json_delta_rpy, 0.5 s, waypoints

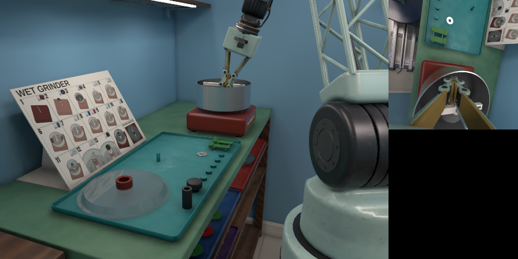R 456 -631 176, 33 0 -94, 94 3 33, 0. Base. Camera 118 536 408, 35 -88 -31, -93 -37 0

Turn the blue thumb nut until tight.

{"arm": {"position": {"x": 17.9, "y": 0.4, "z": 5.4}, "rotation": {"roll": 0.2, "pitch": 0.3, "yaw": -0.1}}, "base": {"forward": -0.1, "left": 0.0, "turn_left": 0.0}}
